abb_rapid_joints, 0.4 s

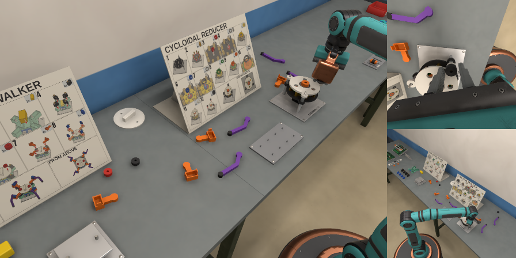R joints 13 -3 103 0 81 -142, 607 -132 105, -1 -1 -100, -79 -62 1, 33. Base. Camera -38 772 741, 63 -36 -69, -43 -90 7
MoveAbsJ [13.4,-3.2,102.6,-0.4,80.6,-141.5], vmax, fine, tool0;
g_MoveTo 32.7;
Set_base [0.0,0.0,0.0];

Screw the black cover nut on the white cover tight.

MoveAbsJ [13.4,-3.2,102.6,-0.5,80.5,-89.9], vmax, fine, tool0;
g_MoveTo 0.0;
Set_base [-0.1,0.0,0.0];
